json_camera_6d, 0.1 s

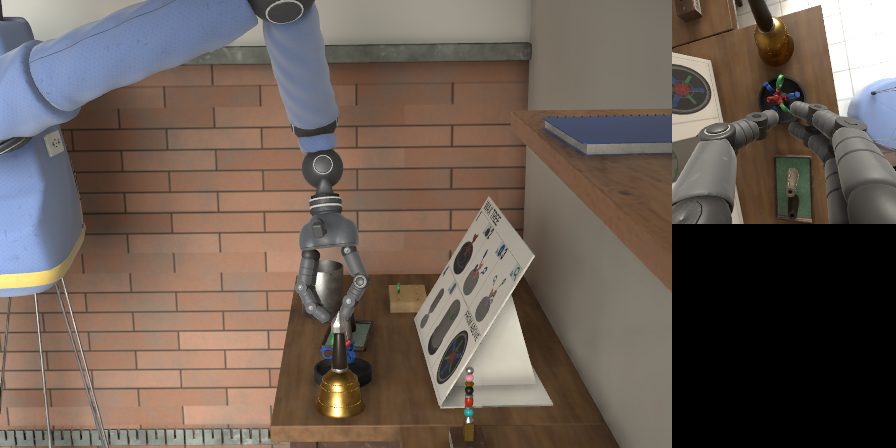R -2 157 1793, 9 99 -12, -95 12 27, 14, tips 0 -19 176, 15 17 178, -15 17 178. Base. Camera 721, -1 -97 -25
{"arm": {"position": [-0.002, 0.157, 1.793], "rotation": [-0.284, -0.095, -0.954, -0.955, 0.118, 0.273], "gripper": 0.014, "thumb": [0.000, -0.019, 0.176], "index": [0.015, 0.017, 0.178], "middle": [-0.015, 0.017, 0.178]}, "base": [0.000, 0.000, 0.000]}

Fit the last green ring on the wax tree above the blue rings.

{"arm": {"position": [0.006, 0.144, 1.810], "rotation": [-0.334, -0.047, -0.941, -0.938, 0.109, 0.328], "gripper": 0.014, "thumb": [0.000, -0.019, 0.176], "index": [0.015, 0.017, 0.178], "middle": [-0.015, 0.017, 0.178]}, "base": [0.000, 0.000, 0.000]}
